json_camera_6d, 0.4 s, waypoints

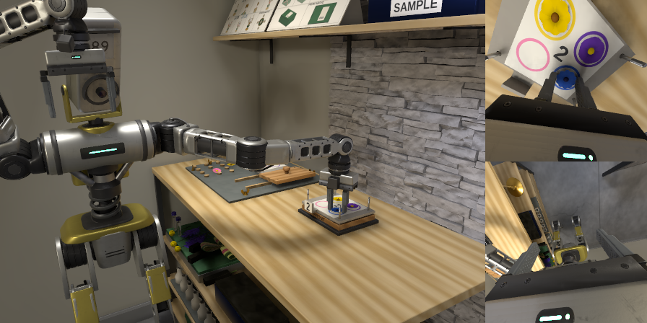R -340 -113 819, 4 96 29, -89 17 -43, 110. L 304 148 1234, 3 96 29, 79 15 -59, 37. Base. Camera 571, -4 -96 -29
{"right": {"position": [-0.340, -0.113, 0.819], "rotation": [0.461, 0.243, -0.853, -0.887, 0.168, -0.431], "gripper": 0.110}, "left": {"position": [0.304, 0.148, 1.234], "rotation": [0.608, -0.251, 0.753, 0.793, 0.153, -0.590], "gripper": 0.037}, "base": [0.000, 0.000, 0.000]}

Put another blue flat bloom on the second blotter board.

{"right": {"position": [-0.340, -0.113, 0.820], "rotation": [0.461, 0.244, -0.853, -0.887, 0.168, -0.431], "gripper": 0.110}, "left": {"position": [0.304, 0.147, 1.234], "rotation": [0.608, -0.251, 0.753, 0.793, 0.152, -0.590], "gripper": 0.048}, "base": [0.000, 0.000, 0.000]}
